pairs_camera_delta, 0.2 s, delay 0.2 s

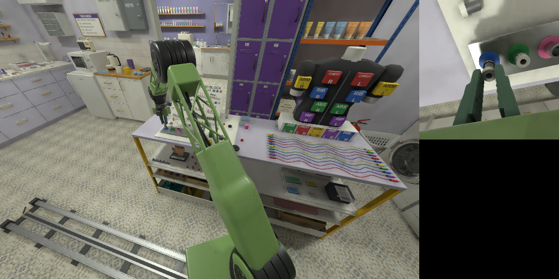R -332 -115 1038, 0 76 64, 96 17 -20, 19. Base. Head -16 40. Camera 1495, 0 -77 -64

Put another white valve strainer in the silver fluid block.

position x=-1 y=+2 z=+1 grip=-2 | base forward=+0 left=+0 turn_left=+0.0 | head pan=-0.1 tilt=+0.0
